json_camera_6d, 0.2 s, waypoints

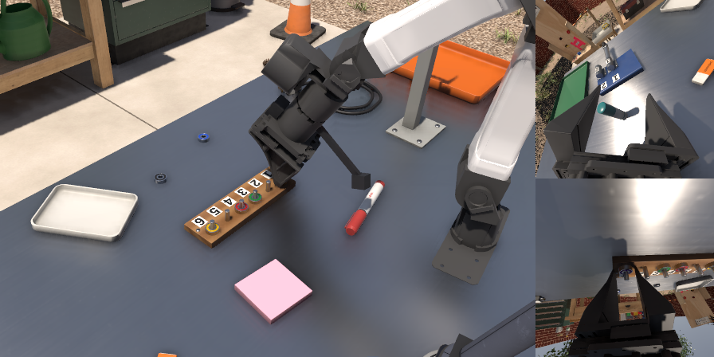R 28 -4 918, -50 51 70, -43 56 -71, 31. L -181 231 458, -74 -4 67, 63 27 72, 75. Camera 600, 4 -78 -63
{"right": {"position": [0.028, -0.004, 0.918], "rotation": [0.751, 0.657, 0.065, -0.425, 0.557, -0.713], "gripper": 0.031}, "left": {"position": [-0.181, 0.231, 0.458], "rotation": [0.210, -0.961, 0.178, 0.634, 0.273, 0.724], "gripper": 0.075}}

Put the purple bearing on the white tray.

{"right": {"position": [0.027, -0.003, 0.917], "rotation": [0.752, 0.656, 0.066, -0.422, 0.556, -0.716], "gripper": 0.011}, "left": {"position": [-0.181, 0.231, 0.458], "rotation": [0.210, -0.961, 0.178, 0.634, 0.273, 0.724], "gripper": 0.075}}
